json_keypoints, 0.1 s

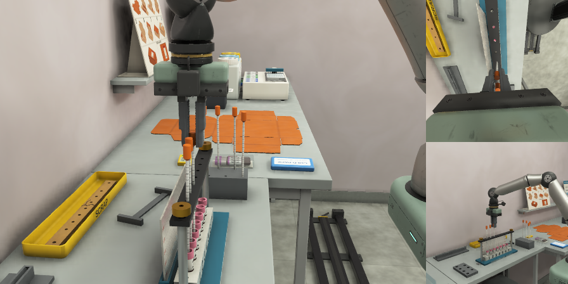R 548 226 237, 0 2 -100, -100 0 0, 11. Camera 451 895 442, 9 -95 -30, -100 -9 0
{"arm": {"points": [547.9, 224.6, 357.2, 563.9, 226.5, 237.3, 532.7, 226.4, 237.2]}}

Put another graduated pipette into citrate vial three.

{"arm": {"points": [547.9, 224.7, 357.2, 571.3, 226.5, 237.3, 525.1, 226.4, 237.2]}}
